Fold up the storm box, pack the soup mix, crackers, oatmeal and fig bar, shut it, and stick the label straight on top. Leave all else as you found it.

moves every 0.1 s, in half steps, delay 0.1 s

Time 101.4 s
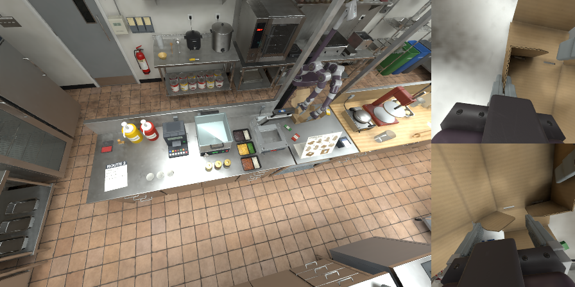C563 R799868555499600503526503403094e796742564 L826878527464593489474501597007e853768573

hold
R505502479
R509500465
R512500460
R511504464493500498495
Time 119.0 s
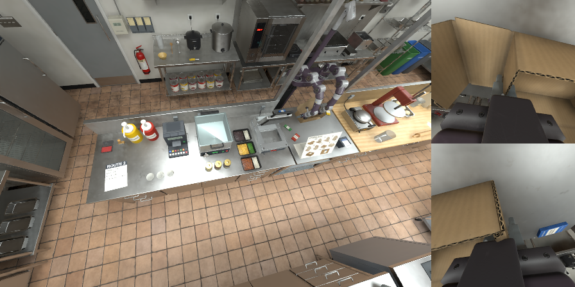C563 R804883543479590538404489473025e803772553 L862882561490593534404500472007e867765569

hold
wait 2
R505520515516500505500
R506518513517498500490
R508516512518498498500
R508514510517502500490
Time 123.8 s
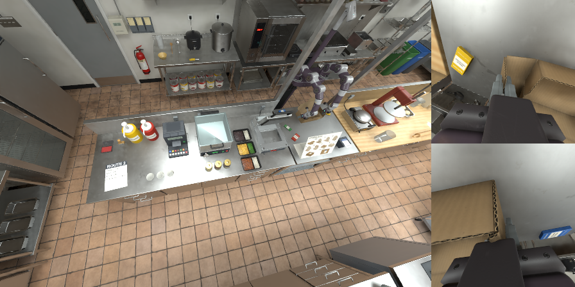C563 R806883543485591540404497471014e801772553 L884869551520595523407526476007e869753571

L502408499493500528540
L499420511482498540520
L505462526469496551516
L513488538462494555500
L517492543463492557515
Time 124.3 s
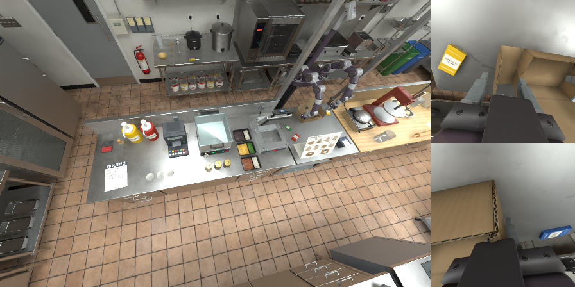C563 R806883543485590540404496472014e801772553 L885855554487599508404490474065e884737580

L513490538461492558500
L508488529460492556514
L503492516473496537500
L501496504489498517500
L497498497498500505500
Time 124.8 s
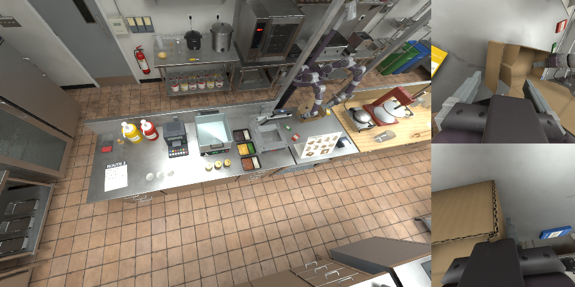C563 R806883543485590540404497472014e801772552 L888853563445580475422440480094e904742595

hold
hold
hold
L485536501503502503500
L473572501504504507500
L464594500503504509500
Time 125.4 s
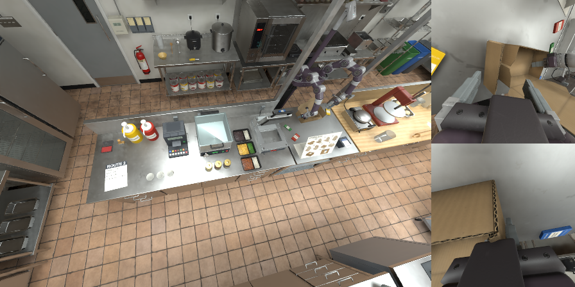C563 R806883543485590540404497472014e801772553 L887855563444579475423439480094e905745595

L466594499503504508500
L474574498
L485550499503502501500
L490532497
L489524498502500499500
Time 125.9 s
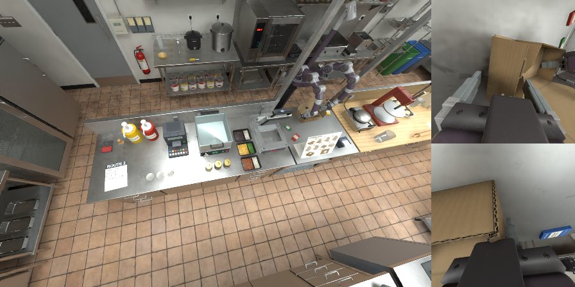C563 R806883543485590540404497472014e801772553 L880875562438576480426435481094e906765589

L477514493502502499500
L465502491502502499500
L463488490503502501500
L470470491503504503500
L478454491506506504500
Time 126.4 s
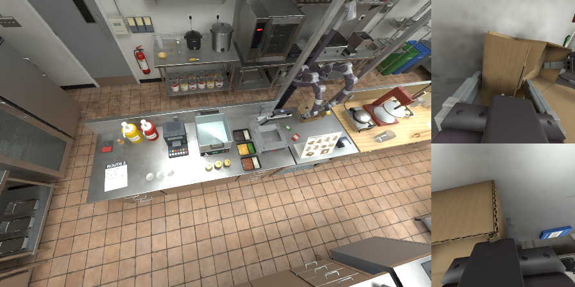C563 R806883543485590540404497472014e801772553 L875877561439577483426436480094e901766586

L473452490508508504500
L467454490510510505500
L460458488512510504500
L456464488512510504500
L456472488510510503500
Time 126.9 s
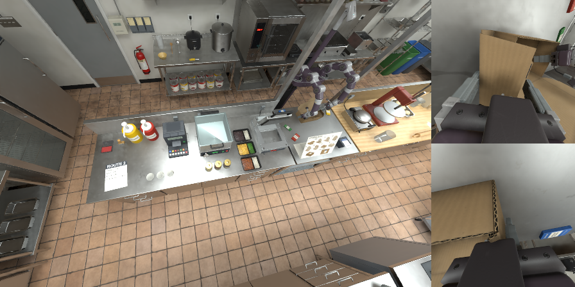C563 R806883543485590540404497472014e801772553 L867866559436576493426436480094e895756583

L456480488510510503500
L460488488510510505500
L477498493508508504500
L492506496503504503500
hold
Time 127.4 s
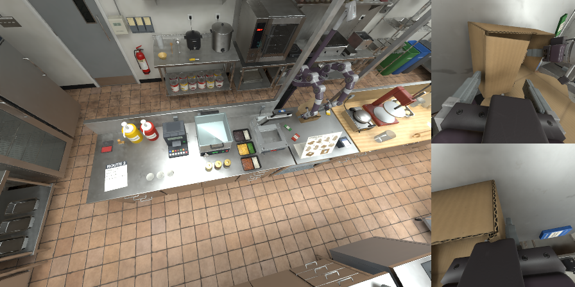C563 R806883543485590540404497472014e801772553 L858862557434575505426436480094e888754578

L499504498
hold
L499500498500500500484
hold
L495498498
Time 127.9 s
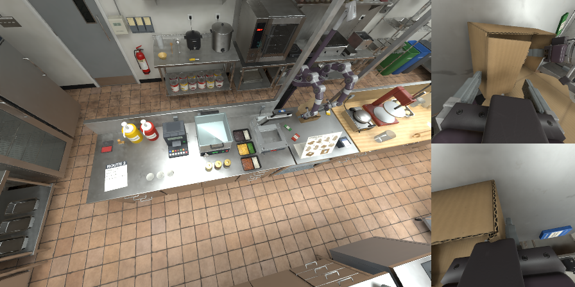C563 R806883543485590540404497472014e801772552 L858863557434575506426436481092e888756578

hold
L495500498500502500500
L494504496506504492500
L492510496511504483490
L492514496512504479500
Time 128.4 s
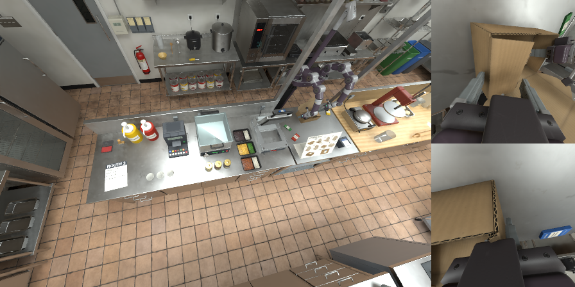C563 R806883543485590540404497472014e801772552 L859863557437577508423439480079e887755577

L490516497512506481489
L489524498512506485500
L485530494511506490500
L484538495509504489500
L486540496507502485495
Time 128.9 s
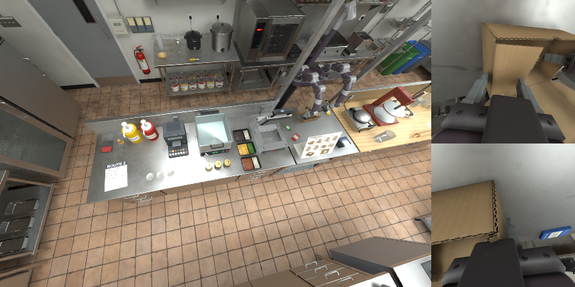C563 R806883543485590540404497472014e801772552 L859867557452586521413457477064e880756574

L489538499509502482500
L489538499509502484490
L494534500510502486500
L496532501510502486490
L499528503512502485490
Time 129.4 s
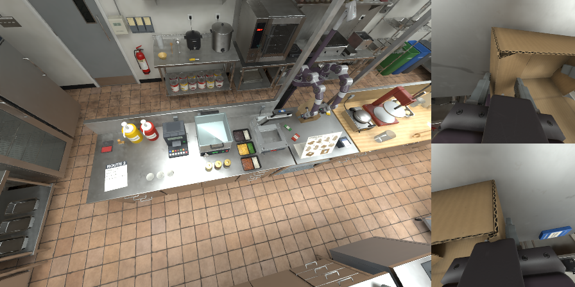C563 R806883542485590540404497471014e801772552 L860874557470591529406477475053e873760571

L499524503514502485490
L502524506514502485485
L503526509513502487490
L508524512513500489490
L514518516513500489490
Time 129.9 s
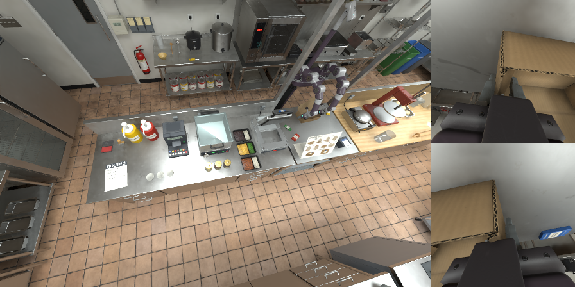C563 R806883542485590540404497471014e801772552 L862878558485590540403496475032e869767568

L515516518512502492500
L515514518510502492500
L511514513508500487500
L505516509507500483500
L501518508
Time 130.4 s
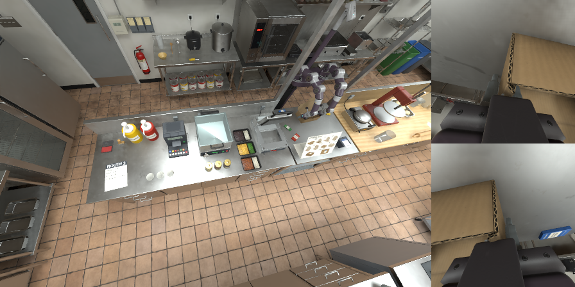C563 R806883542485591540404497471014e801772553 L865881559493588547403506475023e867771568

L499520509
L497522510506502498500
L495522510
L493522511
L491524511
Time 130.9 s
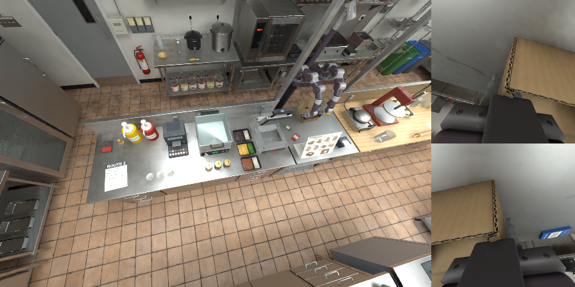C563 R806883542485590540404497472014e801772552 L865883559498589545404511473022e866772568

L491524511
L491524511
L492524513
L492524513
L492524513
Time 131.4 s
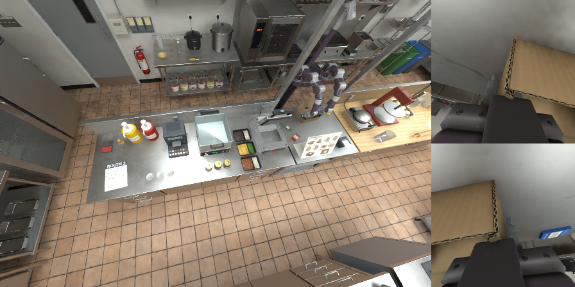C563 R806883543485590540404497472014e801773552 L865883558497590543404510472023e866772568

hold
hold
hold
L492516513516506505500
L491508511513506508508
L491498510510506511500
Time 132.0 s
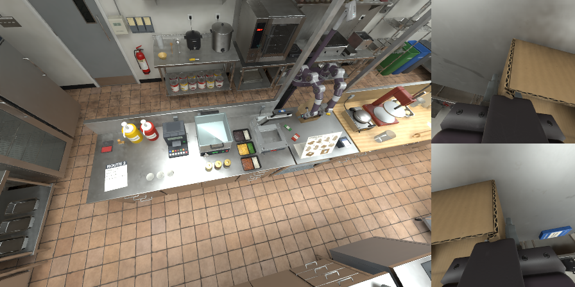C563 R806883543485590540404497472014e801773552 L865883558496591542404508473023e866772568

L492482503506504511516
L502452482496504508500
L512424460484504503505
L517416456477502500500
L515422465475500496500
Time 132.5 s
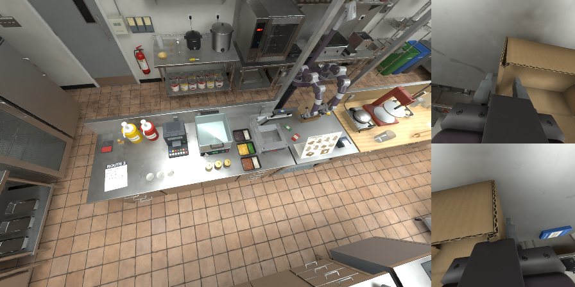C563 R806883543485590540404497472014e801772553 L865872553491594534403500475046e868762569

L511434475477500493500
L508446480477504493504
L504468488484530497500
L502488493489556499490
L499500496494570500500
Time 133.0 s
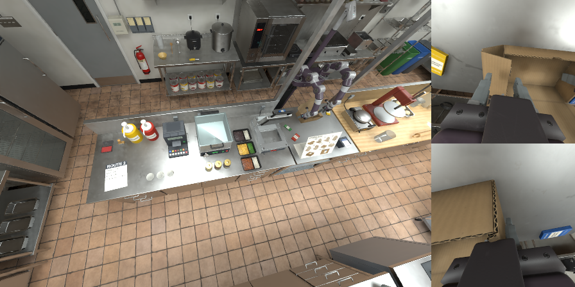C563 R806883543485590540404497472014e801772552 L867858548497599516401499489050e868743575

L497500497494570500490
L495498498494570500500
L495500498494572500490
L494504500497572499500
L494510502499572496493
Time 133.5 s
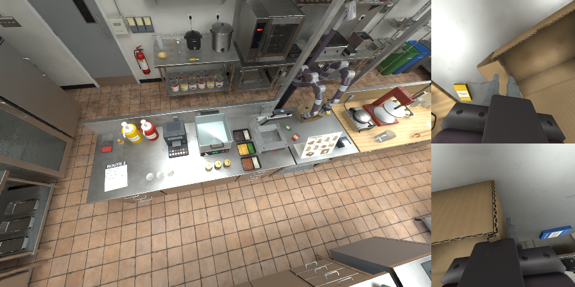C563 R806883543485590540404497472014e801772552 L866858547505599509414499551020e864741576

L493514504501572496500
L493514504502572495495
L492512503503572497500
L495510504501566497493
L497506503501542497500
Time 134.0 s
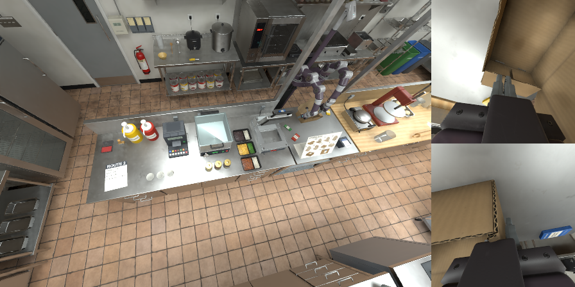C563 R806883543485590540404497472014e801772552 L864862548512599505463500593000e860742576

hold
hold
hold
hold
L502500499
hold
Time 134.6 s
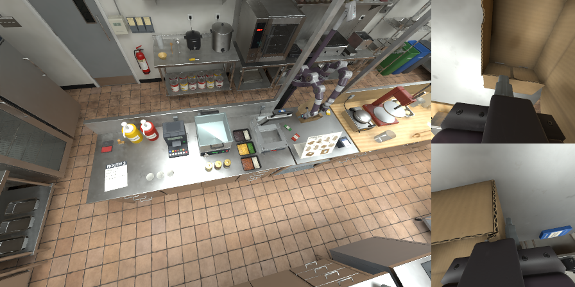C563 R806883543485590540404497472014e801772552 L864862549513599504475500597000e859742576

L503500501
hold
hold
hold
L500472500e499474504
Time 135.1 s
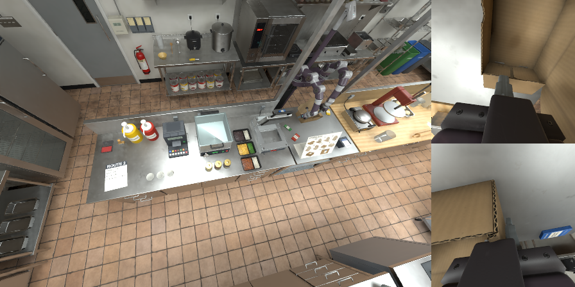C563 R806883543485590540404497472014e801772552 L864862549513599504475500597000e859742576

L502446499499496503530
L510450503496476514500
L520474508495456527528
L530484509493444536500
L539488510492440539514
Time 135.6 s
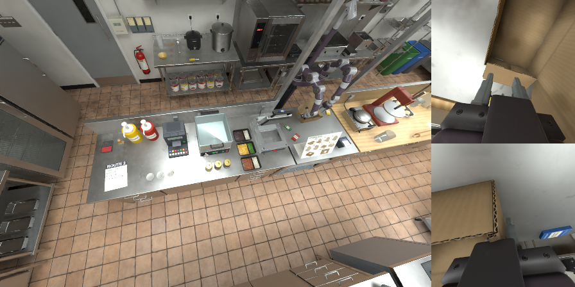C563 R806883543485590540404497472014e801772552 L866853550504600502460499592043e864734579

L544490512491438537500
L547490513493440536514
L545490514493440536500
L540492512493440536514
L530506519504440537500
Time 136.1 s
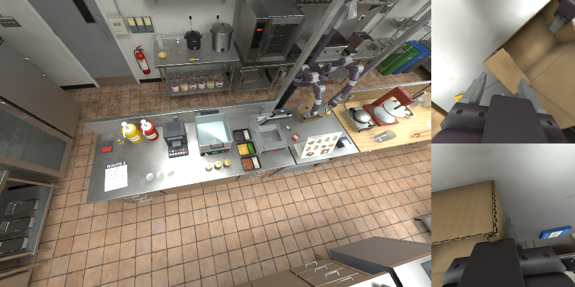C563 R806883543485590540404497472014e801772552 L877850553471595486418482554084e883732587

L521520529517440537503
L515534537523442536500
L514538540523442536503
L510536537523442536500
L507528527520446533503
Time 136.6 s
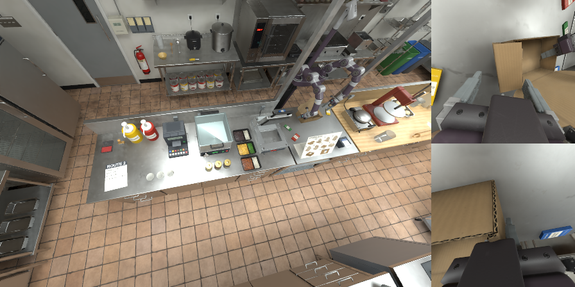C563 R806883542485590540404497472014e801772552 L882857562450584478414449500091e898741591

L503516516513466521500
L500504506505486509500
hold
hold
hold
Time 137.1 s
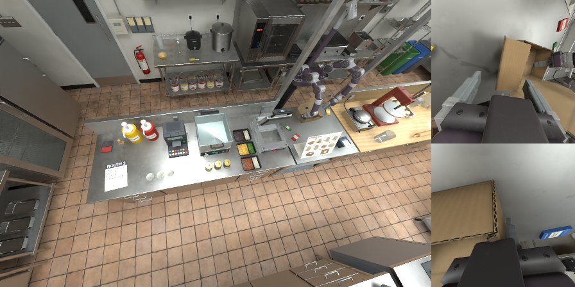C563 R806883543485590540404497472014e801772552 L883860565445579474424439478094e905747593

hold
hold
L499500498
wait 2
L488520496503502503500
L477540493504506507500
L470552491505506509500
R494514515 L464546489505506509500
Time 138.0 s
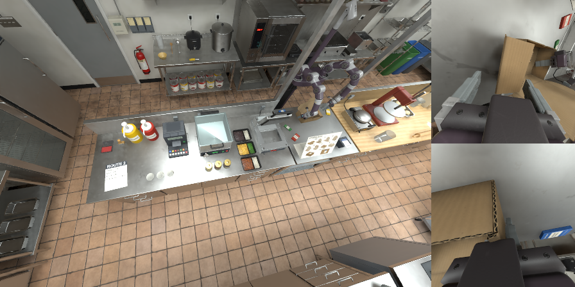C563 R806883543485590540404497472014e801772552 L880865564441578477425437479094e905751591

L453524487511510507500
L446500485514512504500
L449478486513512502500
L454466488511510502500
L458464487510510505500
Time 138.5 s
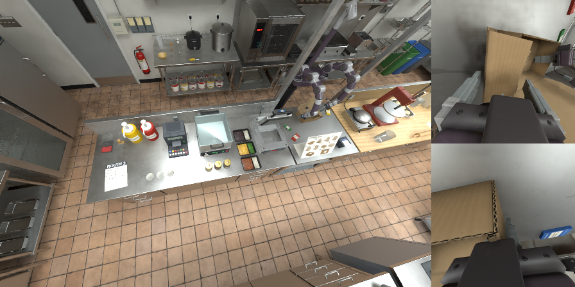C563 R806883543485590540404497472014e801772552 L868867560436577490426436480094e898757583

L458472487510510505500
L460482488510510505500
L463488490510508503500
L477498493507506502500
L490506497505504502500
